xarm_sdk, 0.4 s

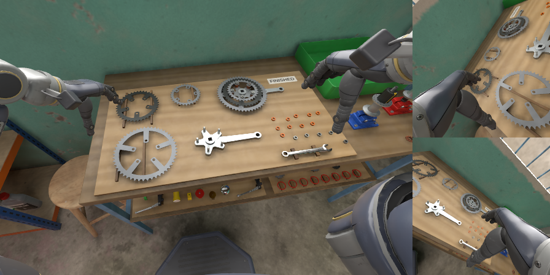R 329 -275 296, 0 0 -100, 100 0 0, 96, tips 15 -12 123, 21 106 124, 4 106 125, -13 107 122, -28 104 102. L 481 214 169, 0 0 -100, -87 50 0, 96, tips 15 12 123, 21 -106 124, 4 -106 125, -13 -107 122, -28 -104 102. Base. Camera 103 -11 566, 55 -8 -83, -15 -99 0
right.set_servo_cartesian([328.6, -274.5, 295.8, -179.9, 0.0, 90.0])
right.set_gripper_position(850)
right.move_thumb(14.9, -12.0, 123.1)
right.move_index(21.1, 105.6, 124.2)
right.move_middle(3.9, 106.3, 125.3)
right.move_ring(-12.5, 106.7, 121.6)
right.move_little(-28.2, 104.4, 102.2)
left.set_servo_cartesian([481.2, 214.0, 168.5, -179.9, 0.1, -119.9])
left.set_gripper_position(850)
left.move_thumb(15.0, 12.0, 123.1)
left.move_index(21.1, -105.7, 124.2)
left.move_middle(4.0, -106.2, 125.3)
left.move_ring(-12.6, -106.9, 121.5)
left.move_little(-28.2, -104.4, 102.2)
base.move(0.0, 0.0, 0.0)

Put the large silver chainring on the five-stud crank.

right.set_servo_cartesian([328.0, -274.3, 294.3, -179.9, 0.0, 90.0])
left.set_servo_cartesian([481.3, 214.0, 149.0, -179.9, 0.1, -119.9])
base.move(-0.1, -0.1, 0.0)
